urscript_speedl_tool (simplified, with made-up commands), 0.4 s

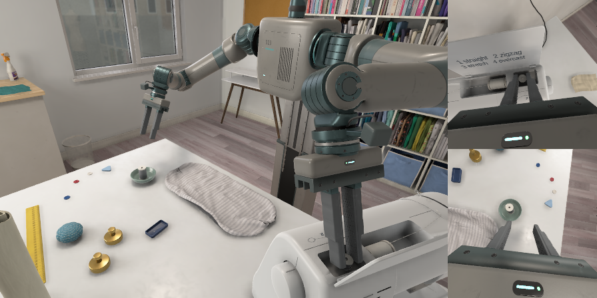R -324 483 1037, -28 91 -31, -75 0 66, 61. L 199 338 285, 14 91 -39, -94 0 -33, 22. Camera 654, 1 47 88, 100 -2 0

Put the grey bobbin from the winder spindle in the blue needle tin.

right: speedl(in_tool([-0.002, 0.001, -0.002, 0.00, 0.00, 0.00]), a=5)
right: rq_move(134)
left: speedl(in_tool([0.014, -0.003, -0.067, 0.00, 0.00, 0.00]), a=5)
left: rq_move(221)
